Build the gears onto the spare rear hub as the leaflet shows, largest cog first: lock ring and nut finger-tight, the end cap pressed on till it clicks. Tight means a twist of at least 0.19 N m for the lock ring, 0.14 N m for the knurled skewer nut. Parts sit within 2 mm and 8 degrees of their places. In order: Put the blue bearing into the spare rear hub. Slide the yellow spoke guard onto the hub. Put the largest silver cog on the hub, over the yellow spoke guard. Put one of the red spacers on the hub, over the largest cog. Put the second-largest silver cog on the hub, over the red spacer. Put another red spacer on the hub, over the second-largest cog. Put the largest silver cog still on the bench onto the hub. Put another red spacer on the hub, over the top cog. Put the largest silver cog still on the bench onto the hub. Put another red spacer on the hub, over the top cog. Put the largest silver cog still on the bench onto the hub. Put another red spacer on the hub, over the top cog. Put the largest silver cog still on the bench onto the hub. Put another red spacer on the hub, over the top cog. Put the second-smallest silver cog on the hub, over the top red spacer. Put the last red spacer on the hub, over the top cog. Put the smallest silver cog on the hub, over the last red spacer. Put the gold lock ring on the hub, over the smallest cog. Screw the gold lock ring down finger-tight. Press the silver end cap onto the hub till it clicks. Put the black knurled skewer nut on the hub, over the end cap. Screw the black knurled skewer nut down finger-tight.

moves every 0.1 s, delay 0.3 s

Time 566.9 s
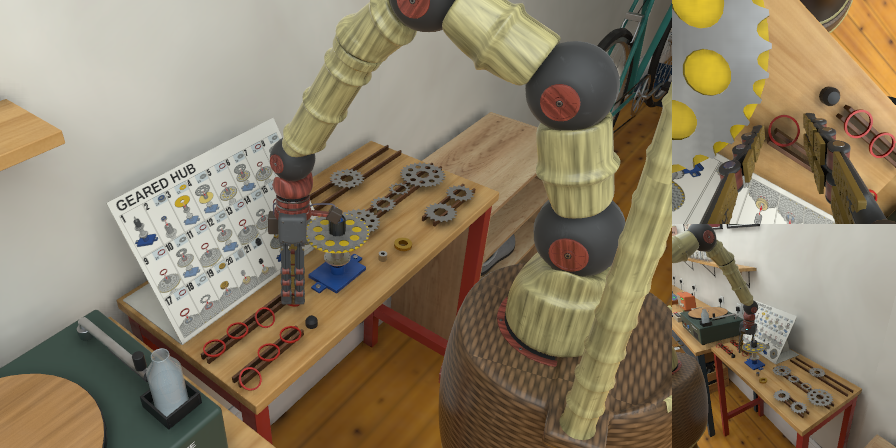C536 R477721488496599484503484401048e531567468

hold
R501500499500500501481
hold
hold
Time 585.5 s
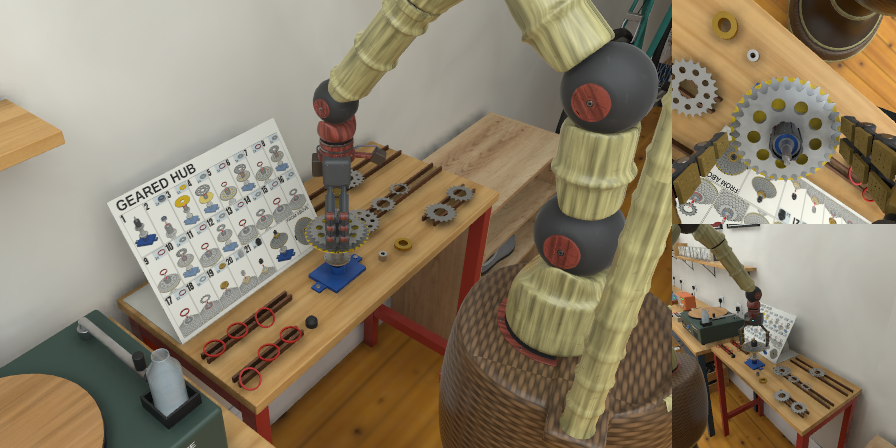C536 R499696510500600500499500400125e553551464

R498464493501502500460
R496479490501503501460
R495491487501504502460
R492501479502507503500
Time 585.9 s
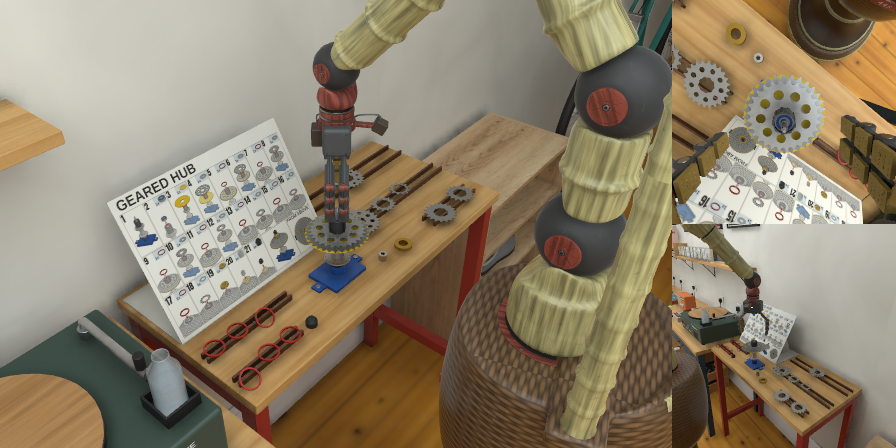C536 R499679509500600500498500400125e560545457

R487505470503509505500
R483511460504512506460
R480515454504515508460
R480519452504516509460
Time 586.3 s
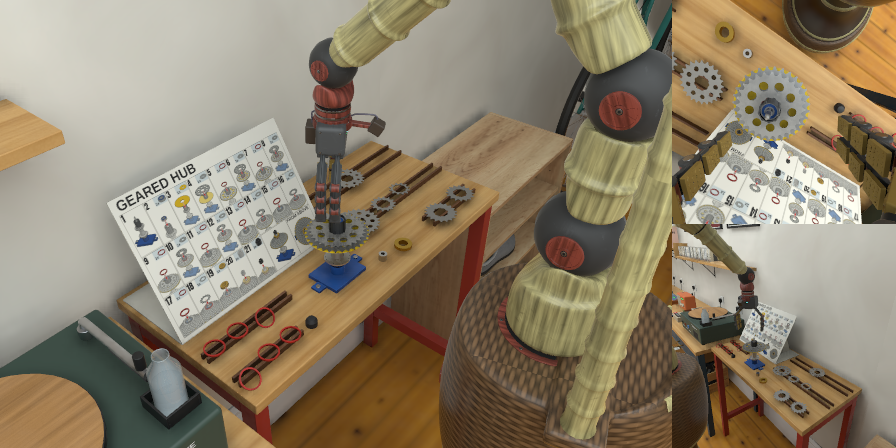C536 R495677502496600504490503401117e564543452

R480521453504515510460
R481523455503514510462
R481522456502514511500
R482522457501514511500
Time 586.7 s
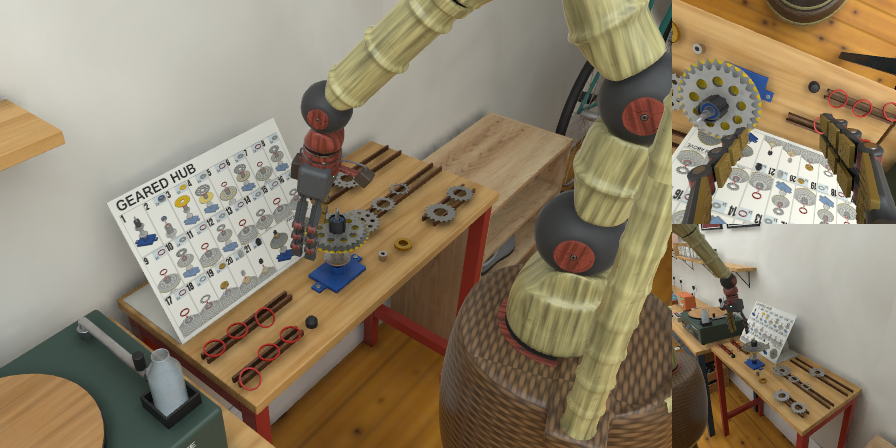C536 R486684482487598513467508406081e565543445

R483521457501513511500
R482521457501513511500
R481522455501514511500
R481523454500514512500
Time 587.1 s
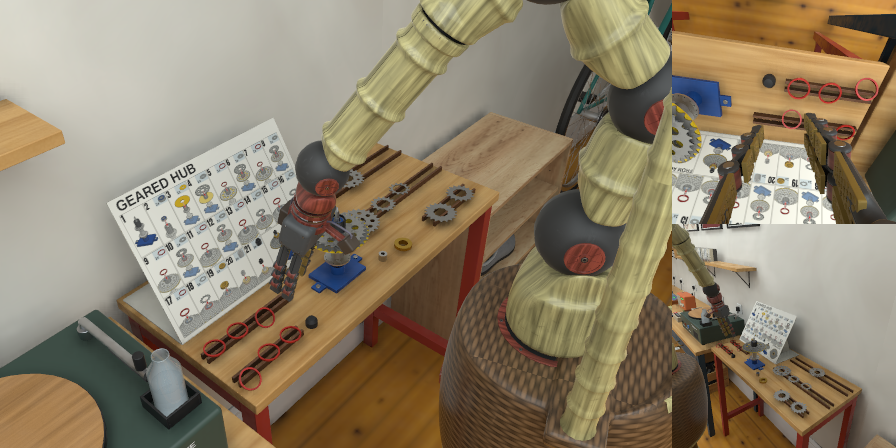C536 R478694464477595521447506415048e561548439

R481524455500513513500
R484526462500511512500
R488528470499509509500
R493525482499505506500
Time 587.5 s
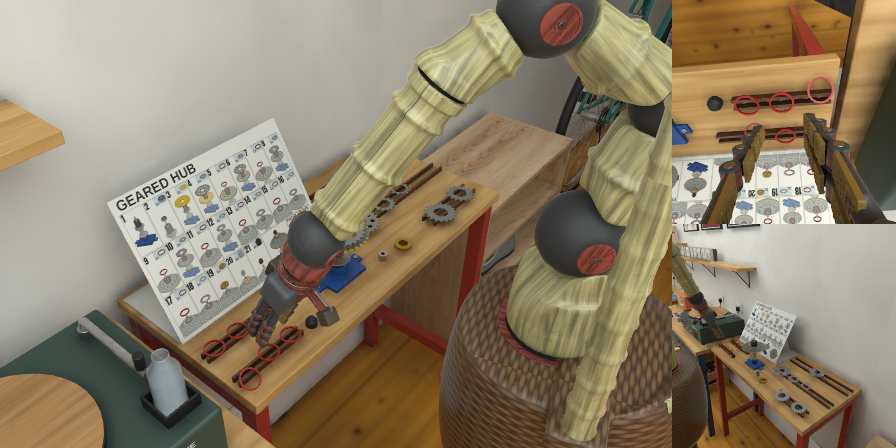C536 R469705444467590529430498429048e559561432

R497519493
R500511499
hold
hold
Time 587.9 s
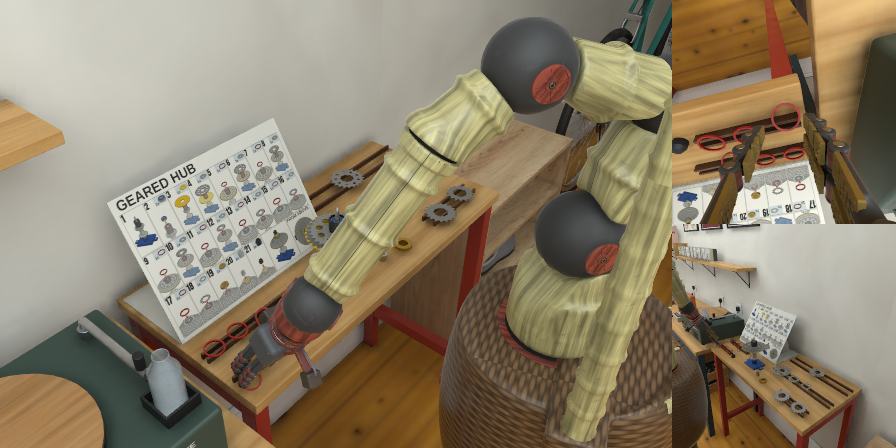C536 R464716433462586534423491437048e556576426

hold
hold
hold
hold
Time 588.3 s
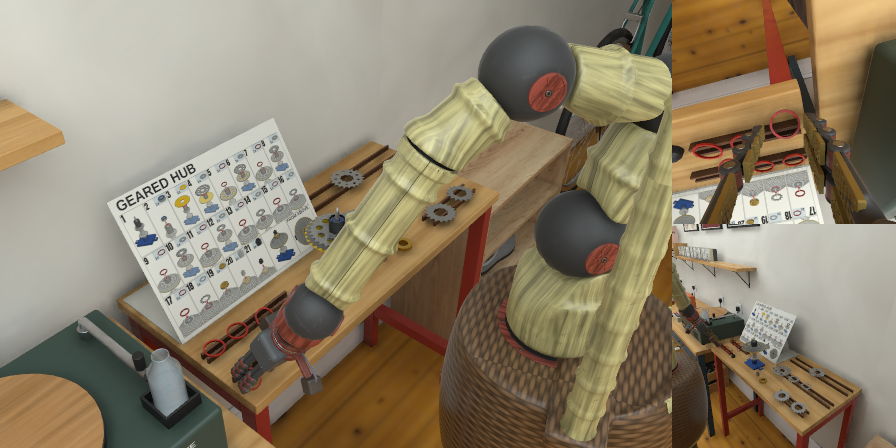C536 R464718433461586533423490437048e555578426

R502498501
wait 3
R498505502
R495511503
R495512504
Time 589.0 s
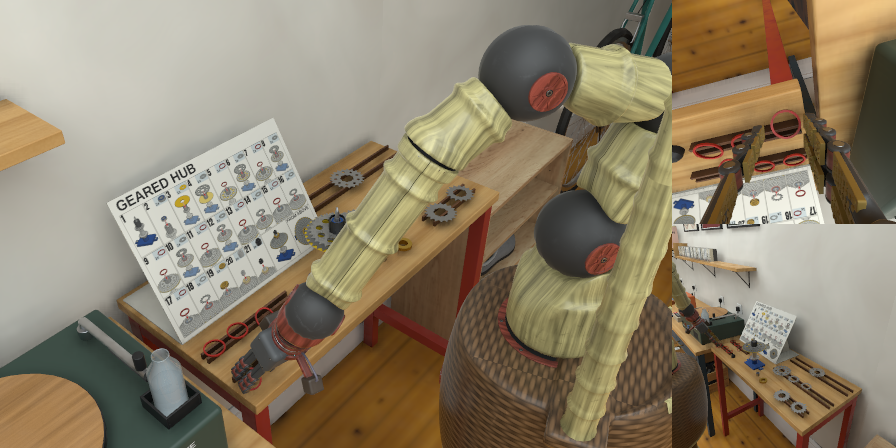C536 R464718433461586533423490437048e556578426

R497507503500500501500
R500503502
hold
R501499501500500500481
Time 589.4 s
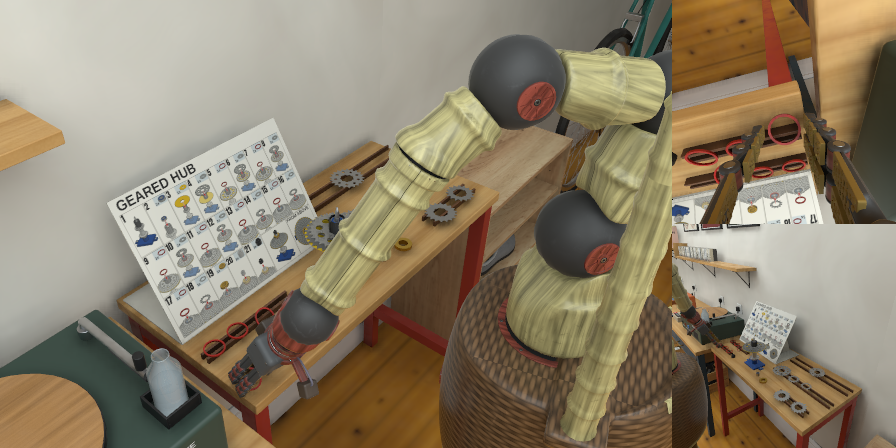C536 R462722434461586533423490437048e552581425

hold
hold
hold
hold
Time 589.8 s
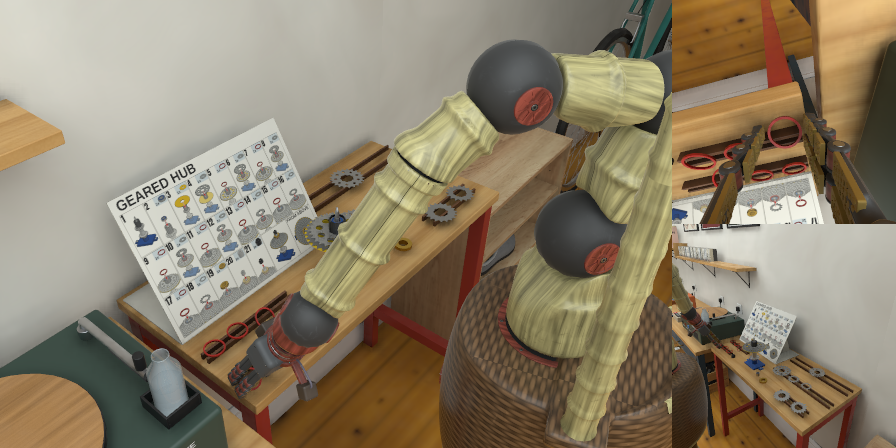C536 R462723434461586533423490437048e552582426

hold
hold
hold
hold
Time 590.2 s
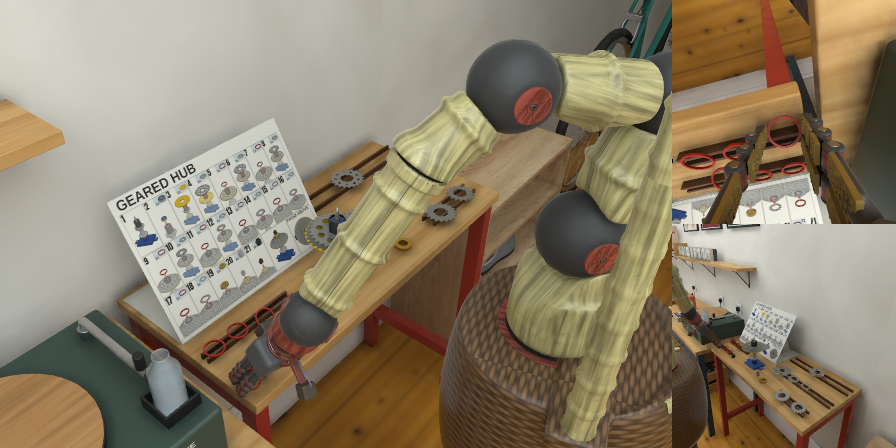C536 R461723434461586533423489437040e552582426

hold
R502495502
R502487502
R503476505499500499500
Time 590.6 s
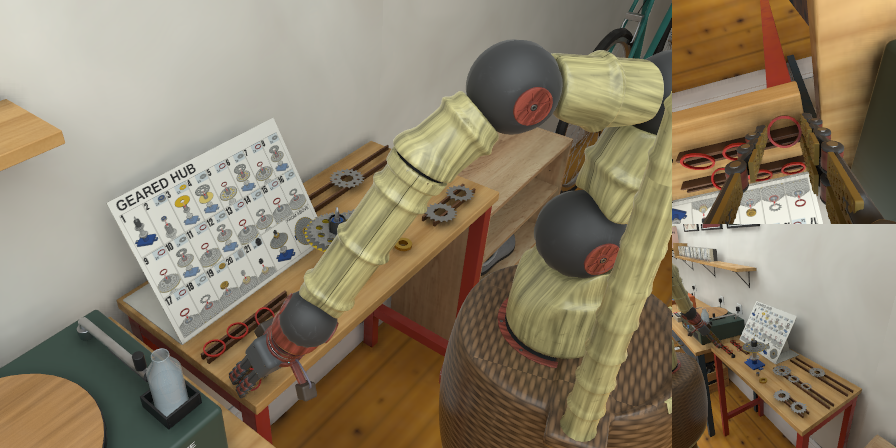C536 R461723434461586533423489437039e552582426

R507466513498500498500
R512464524497501496500
R518468534496501494500
R520472541496501492500
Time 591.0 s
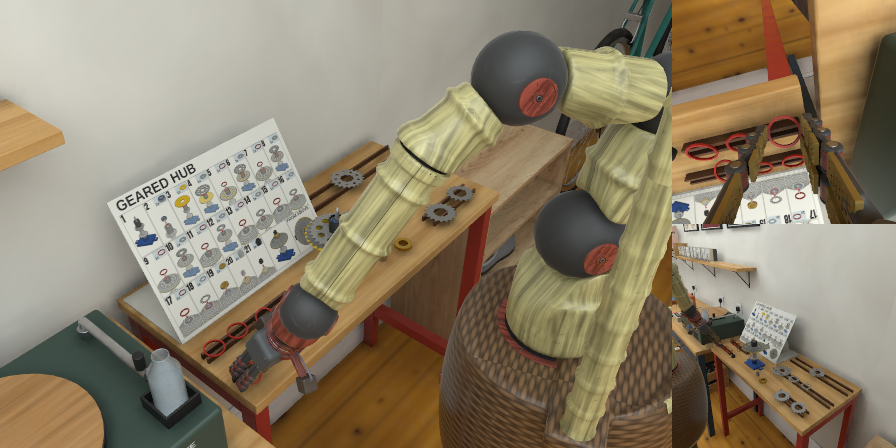C536 R462718435461586533423490437039e554578426

R521473543496501491500
R522473543495501491500
R522473543495501491500
R522473543496501492500
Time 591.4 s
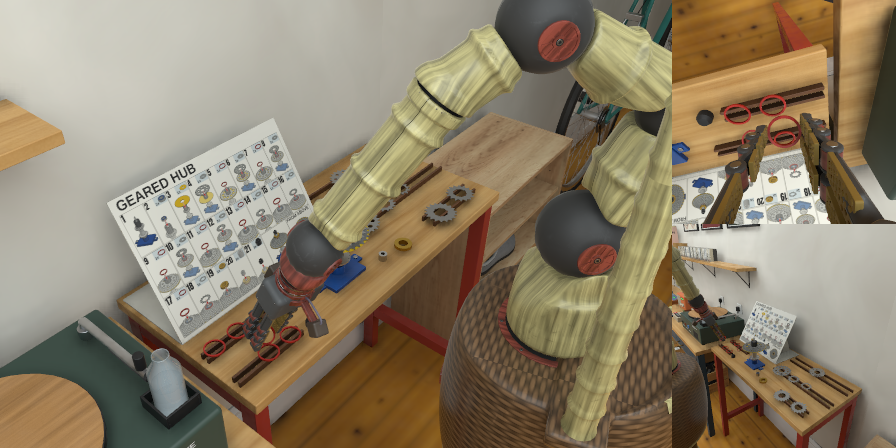C536 R469705448467590528423491437039e560564432

R522473543496501492500
R523472543495500491500
R522473544495500491500
R522474544496501492500
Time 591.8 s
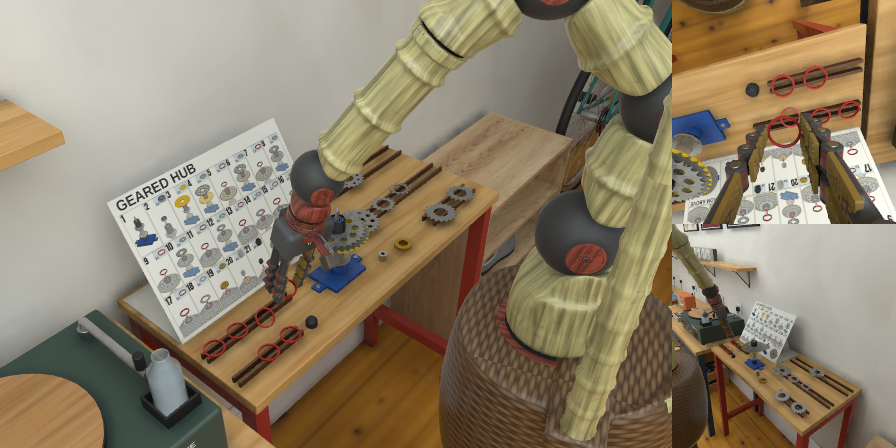C536 R477694466479595521421496438039e562551439

R523475544496501492500
R523477544496500491500
R522481543496500491500
R518487537497501493500
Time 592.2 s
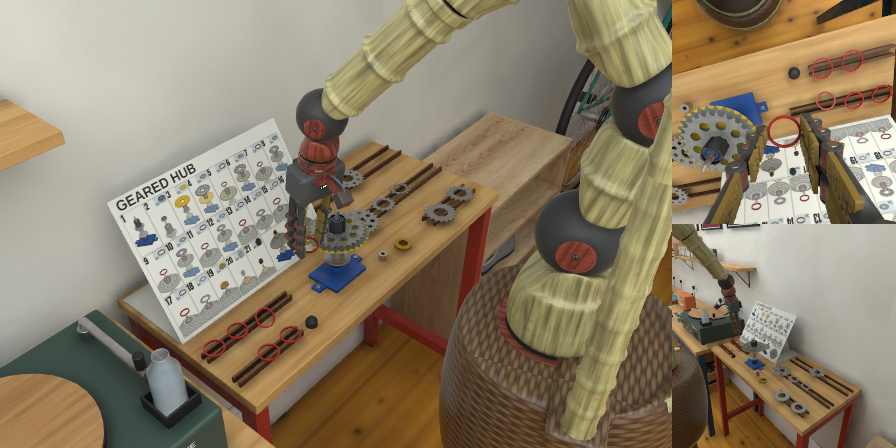C536 R487683485490599513421500439039e566546444

R514492528498501495500
R512498520499500496500
R508503514499500497500
R505512508
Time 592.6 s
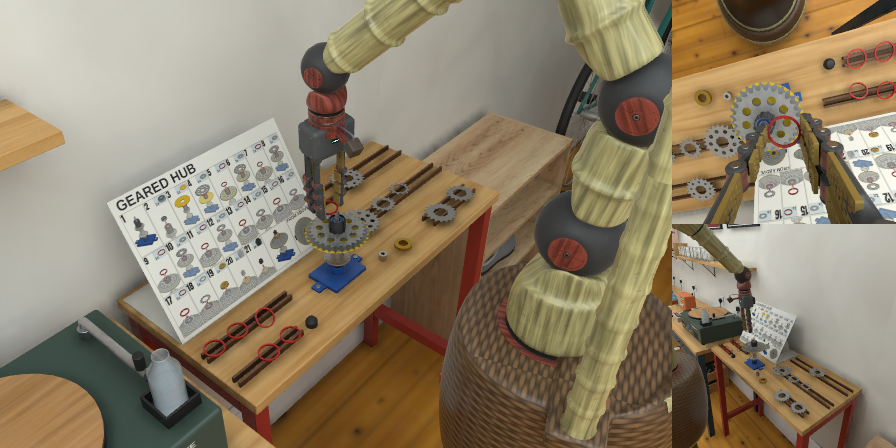C536 R495675502500600506421504439039e565545450

R503522504
R502524502
R502519500
R501510499
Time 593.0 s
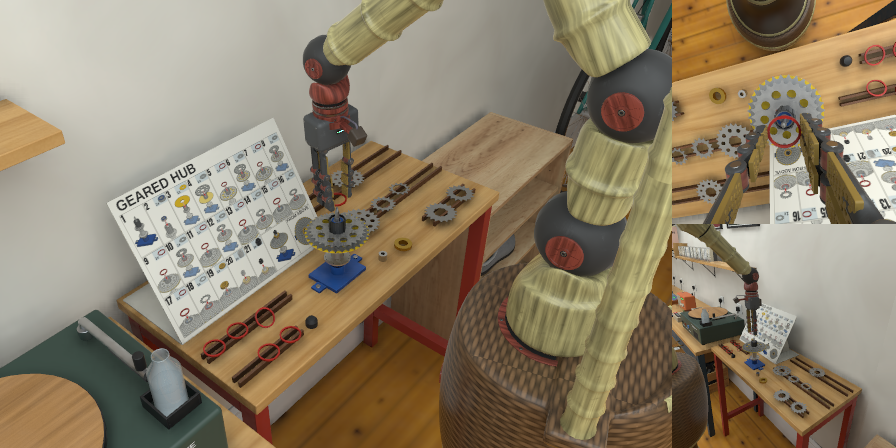C536 R498678509505600504421506439039e561547454

R501503499
R501499500500500500500
hold
hold
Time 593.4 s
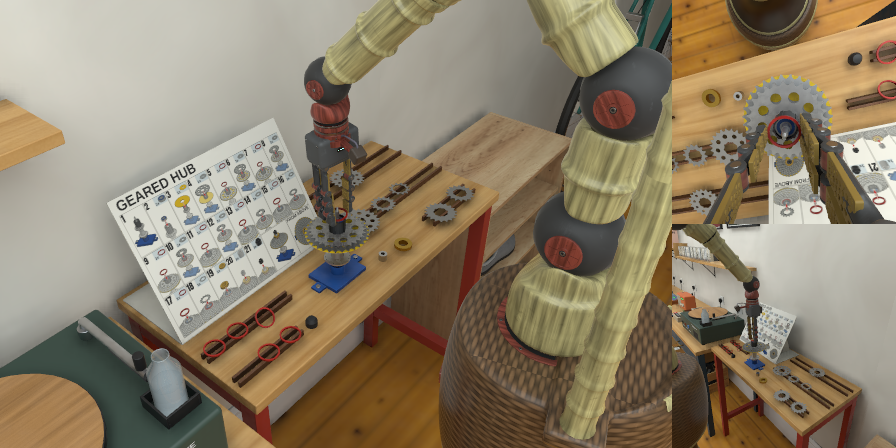C536 R499686509505600504421507439039e558549457

R500501499
R500504499
R501504499
R501503499
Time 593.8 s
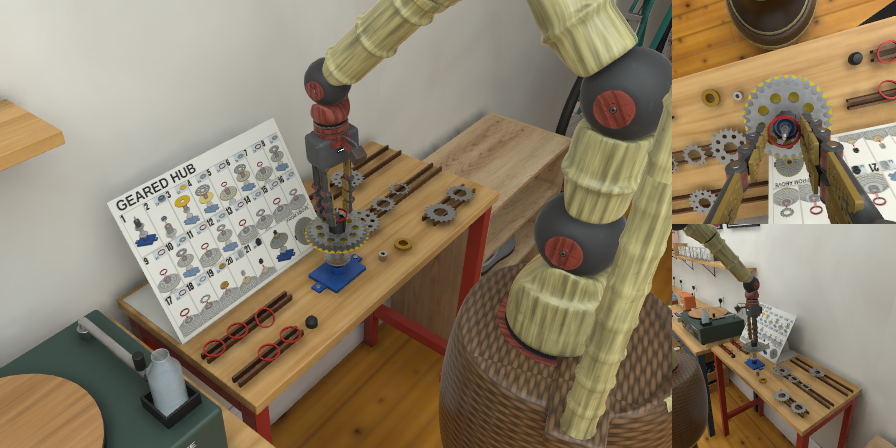C536 R499687509505600504421507439039e558549458

R503501500
hold
R502499501
R502499502
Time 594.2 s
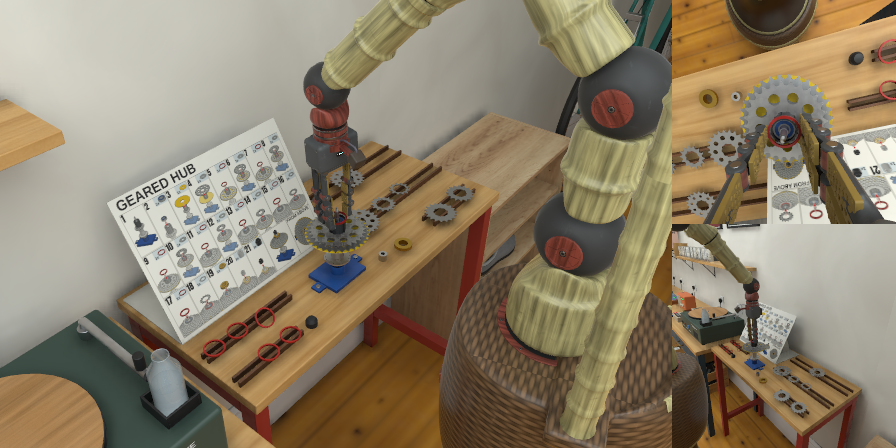C536 R498688509505600504421507439039e557550458

R502500502499500501500
R502500501499500503500
R502500501499500503500
hold
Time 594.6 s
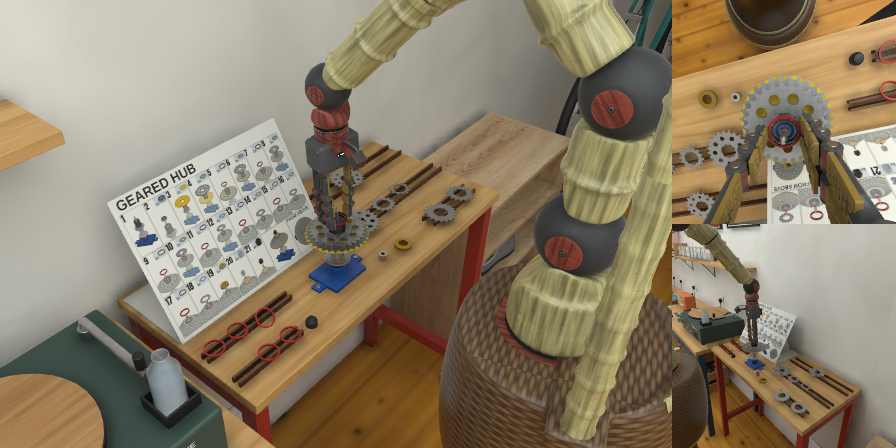C536 R499689509505600504421506439039e557550458

hold
R502506501499500500500
R502512501498500501500
R502512501
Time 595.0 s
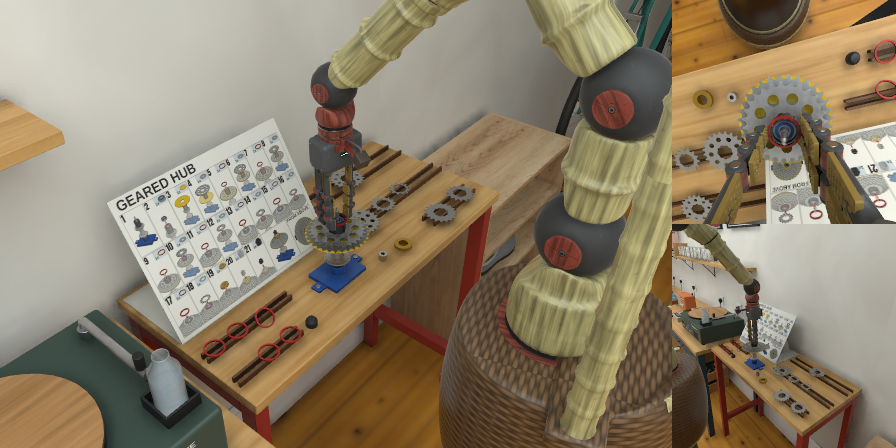C536 R499689509501600502421502439039e558550459

R501508501500500500514
R501504500500500500512
hold
hold
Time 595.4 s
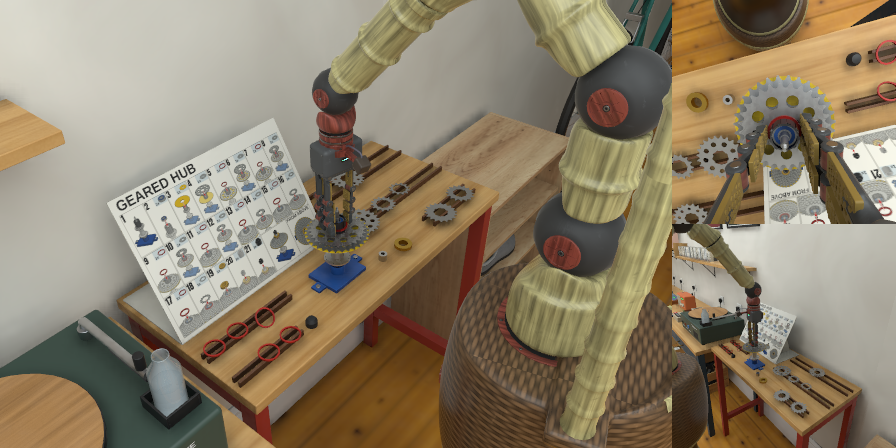C536 R499693509501600500421500439039e556552461

hold
R501499500
R501498500
R501490500
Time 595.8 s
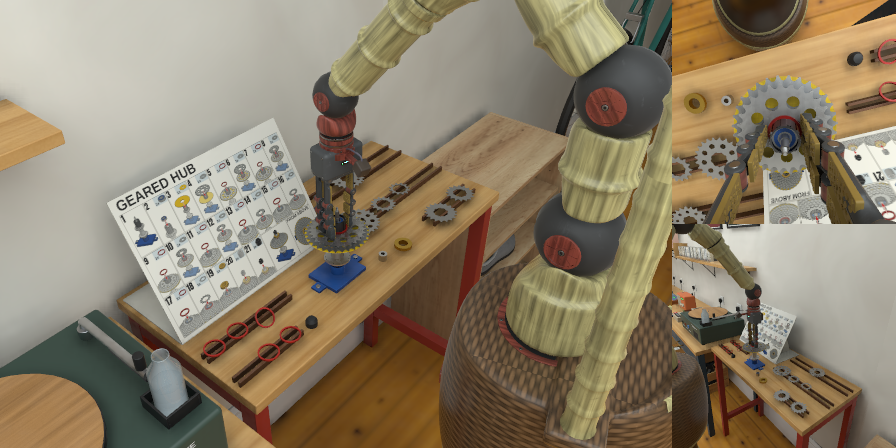C536 R499694510500600499421500439043e555552462

R501481500
R501468500
R501461500500499500540
R503465505500497500540
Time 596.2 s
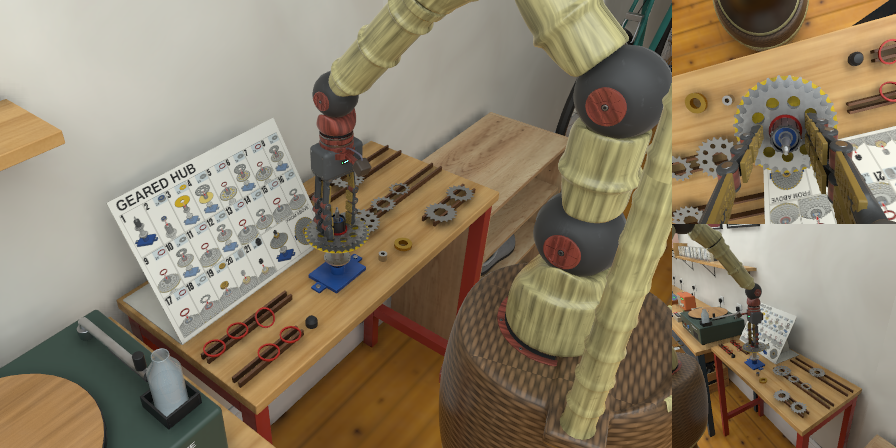C536 R499693510501600499421500439051e556552461

R505476512500493500540
R507491521500489499540
R508501527500485499540
R510506530500483500540
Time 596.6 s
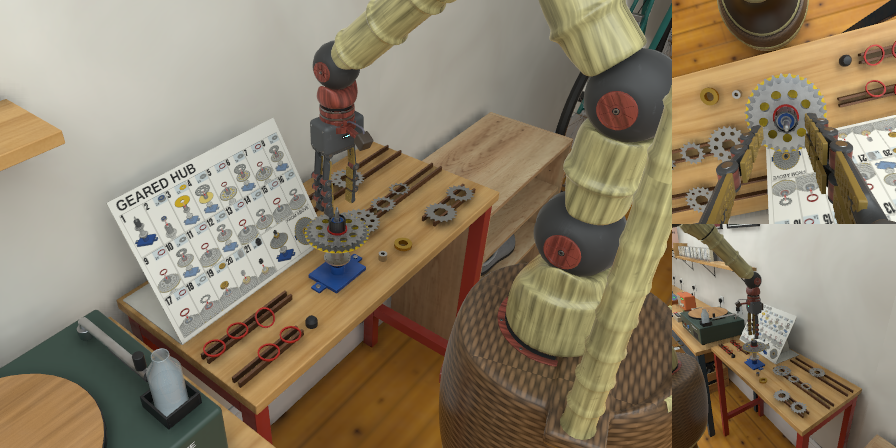C536 R499679511500600500422500437052e562547456

R511506531500483501538
R513506530500483500500
R512507530501482500500
R511509529501482500500
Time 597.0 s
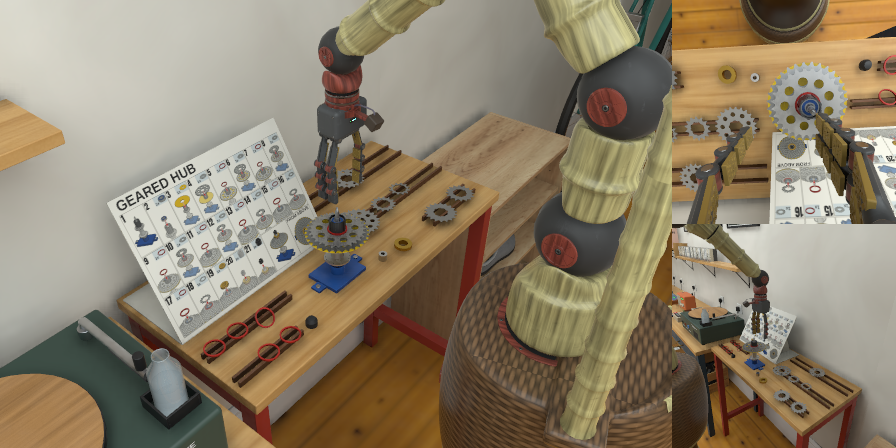C536 R502679521501600500437500423081e561548461

R509510527501482500500
R508513524501483500500
R508516521501483500500
R507520517501482500500
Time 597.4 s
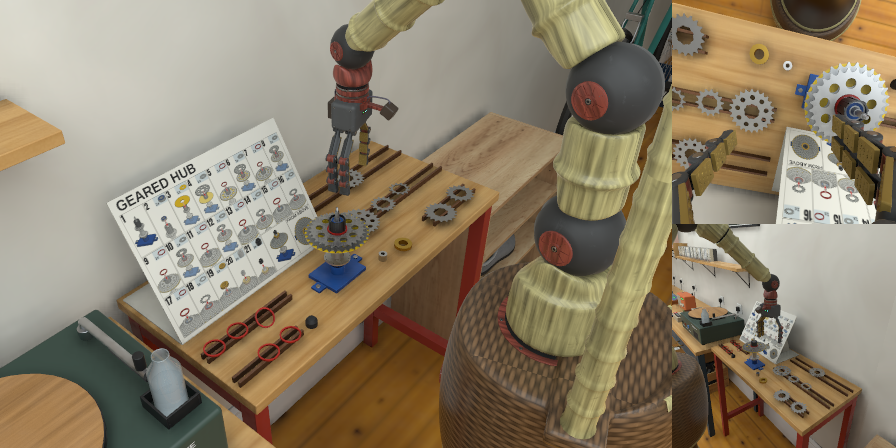C536 R507682535500600499460499409110e559551470

R506522515501482500500
R505526511501483500500
R504528509501483501500
R503530507501483501500
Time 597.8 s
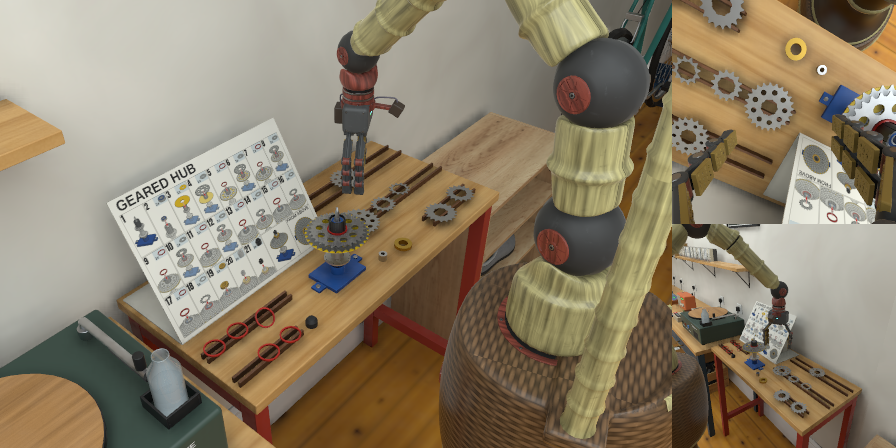C536 R510690545500600499486499401110e557556478

R503530506501484500500
R502532504501487500500
R502532503501491500500
R502525501501495500500
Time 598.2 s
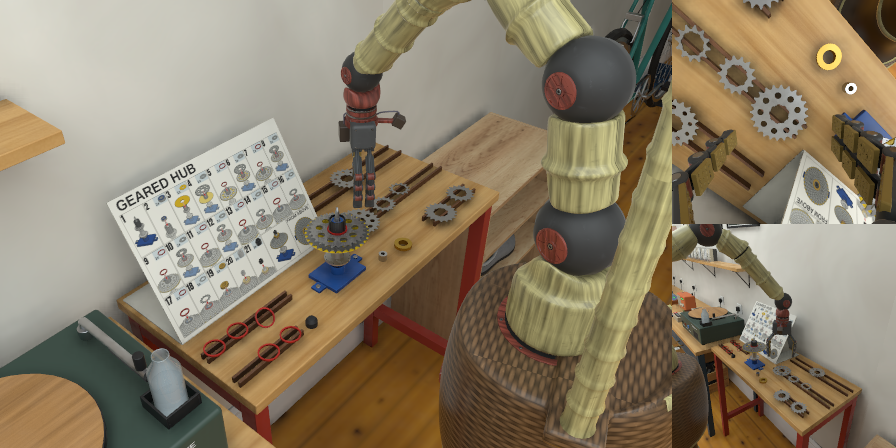C536 R512703550500600499512499401110e554562486

R501515499501498501500
R501505498
R501500498
hold
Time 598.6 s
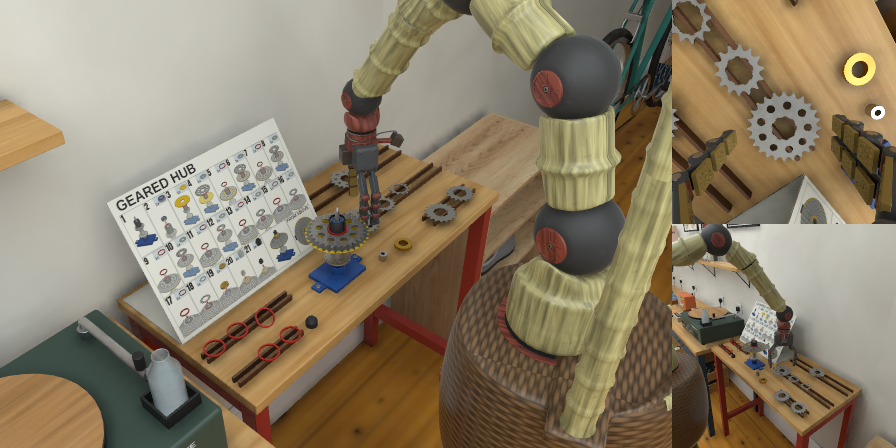C536 R512716552501600500527499404110e550570492

hold
hold
hold
R500498498
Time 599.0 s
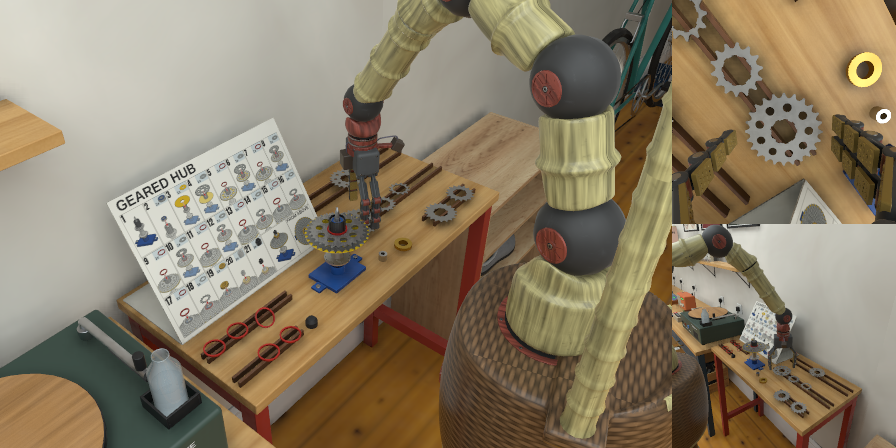C536 R512718551500600500527500404110e550571493

hold
R500498498
hold
hold
R500499499500497500500
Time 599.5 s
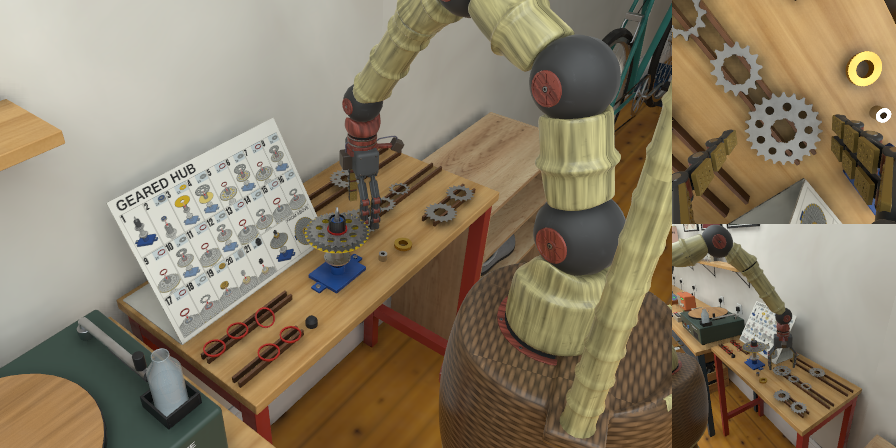C536 R512718551500600500527500404110e550571493

R500500499500494500500
R500502499500492500500
R500502499500491500500
R499502499500491500500
R499501499501491500500
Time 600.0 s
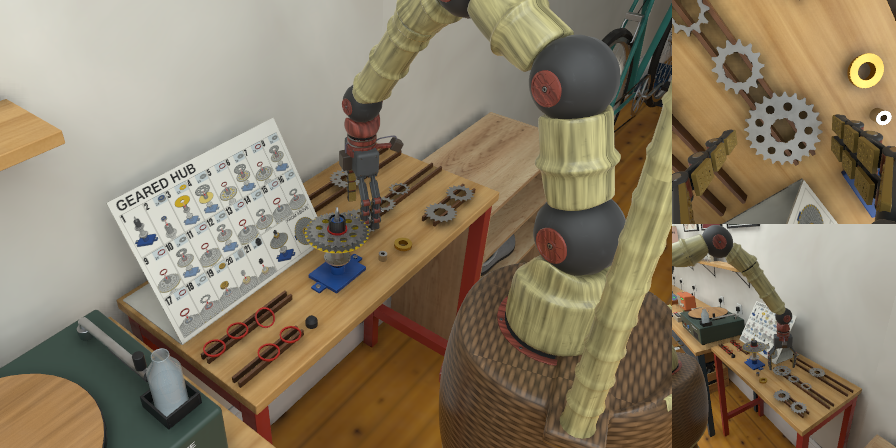C536 R512719551500600500531500405110e550571493

R500502499501491500500
R500502499500491500500
R499502499500491500500
R499502499500492500500
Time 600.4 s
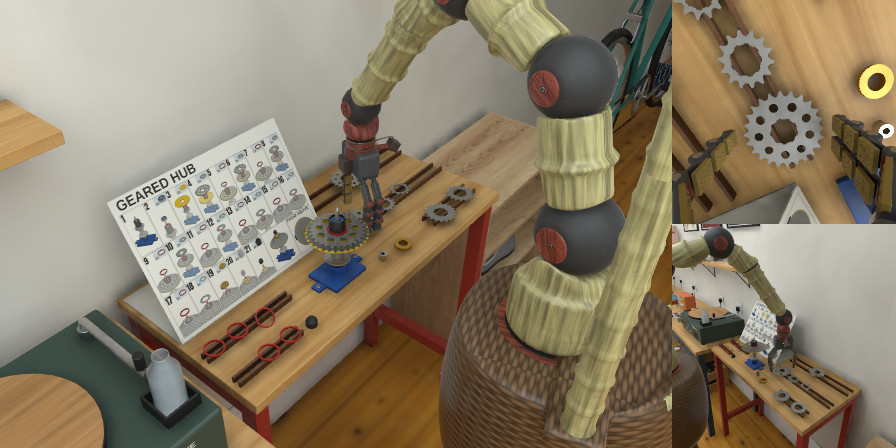C536 R512720551500600500544500410110e549572493

R500504499500494500500
R500505499500497500500
hold
R500499499
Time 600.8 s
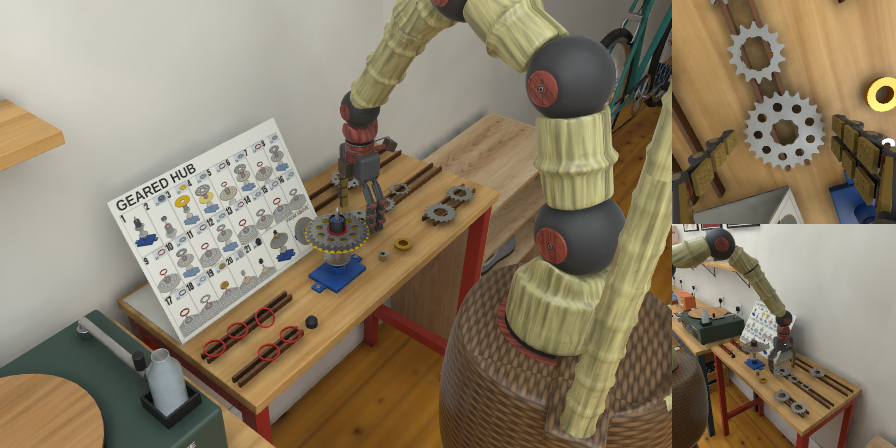C536 R511722551500600500555500417110e548573494

R501498499501499500476
hold
R501498499500500500500
hold
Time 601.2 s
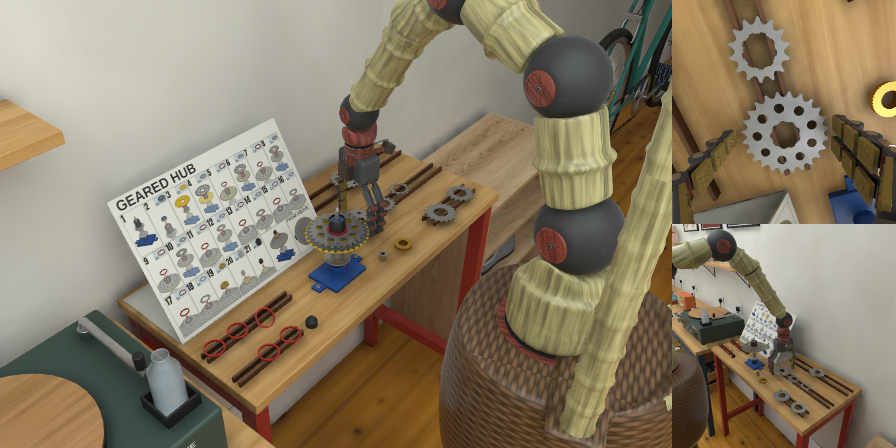C536 R511724551500600500558500418110e548574495

hold
hold
hold
hold
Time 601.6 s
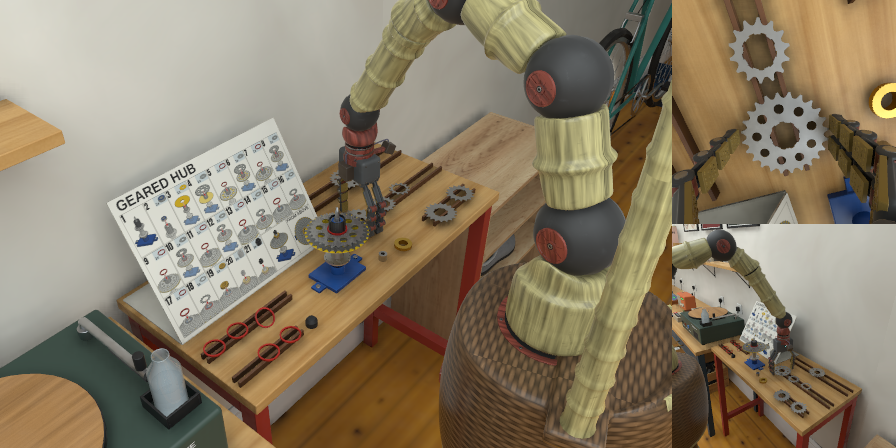C536 R511724551501600500558500419101e548574495

R500497498
R500491498
R500482498
R499469496
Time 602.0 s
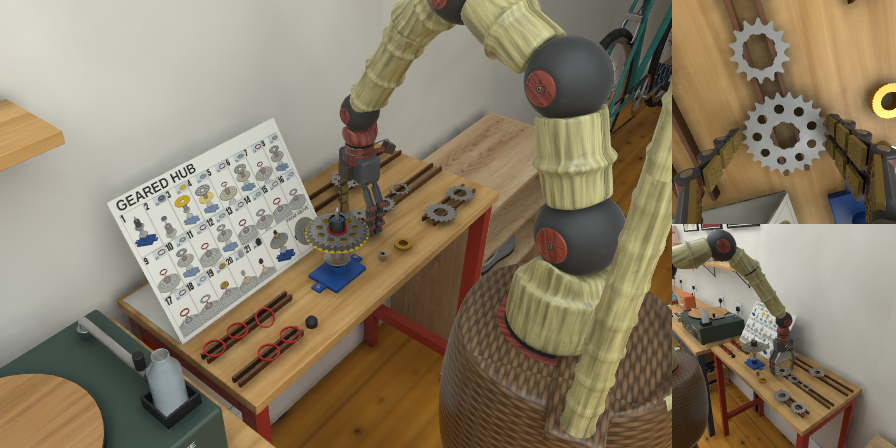C536 R511724552501600500558500419098e548574495

R498460491500500501500
R496455484501499501500
R494454478501498501500
R493454475
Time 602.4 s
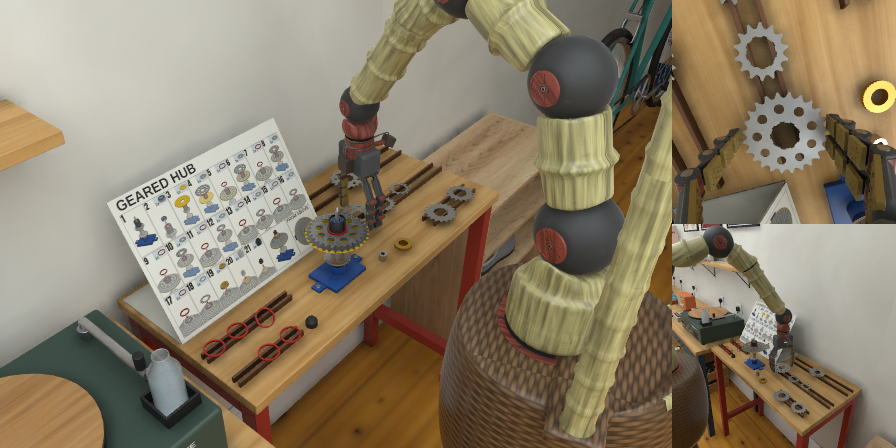C536 R511717551500600500558500419098e550570492

R492454474500499500500
R492456471501498501500
R491460467
R490465462500498501500
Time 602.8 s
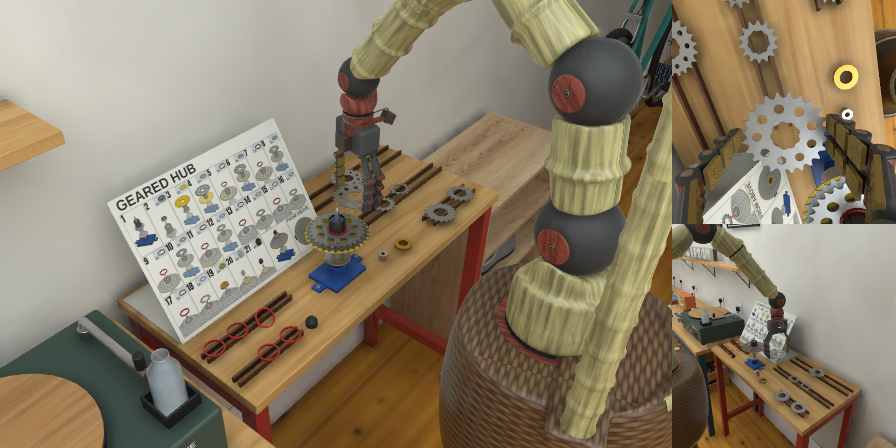C536 R509698542499600503559503420098e555558479

R489471459500498501500
R489481461501498501500
R491489466
R494495476
